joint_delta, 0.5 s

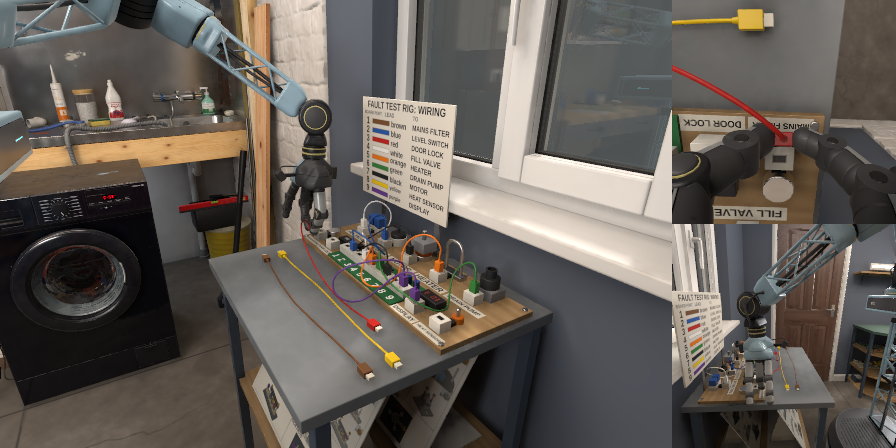R joints -50 74 -50 89 -114 -57 64, 727 230 57, -9 0 -100, -3 100 0, 12, tips 0 -19 176, 30 105 170, 0 16 178, -30 106 171. Torso joints 649. Base. Camera 354 -707 447, 40 84 -36, 90 -44 -2

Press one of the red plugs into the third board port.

R468461516590607654398488t500503499i500500500m500495498r500500500 B500500500
